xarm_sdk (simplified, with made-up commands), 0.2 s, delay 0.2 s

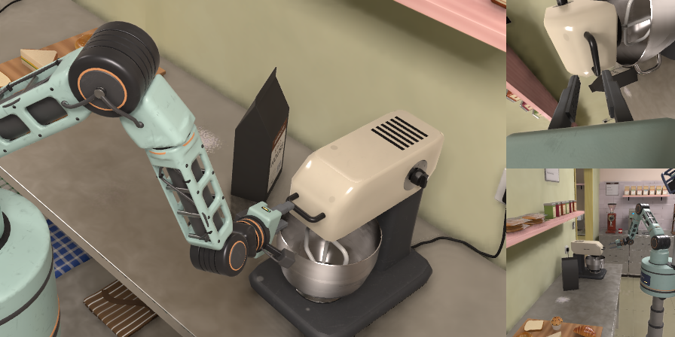R 255 -560 342, 89 -35 -29, -24 16 -96, 31. Camera -878 -709 1360, 76 15 -63, 25 -97 7
arm.set_servo_cartesian([255.0, -560.3, 341.9, -106.7, 3.5, -112.4])
arm.set_gripper_position(328)

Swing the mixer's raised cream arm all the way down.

arm.set_servo_cartesian([220.8, -546.0, 381.2, -115.6, 5.2, -113.1])
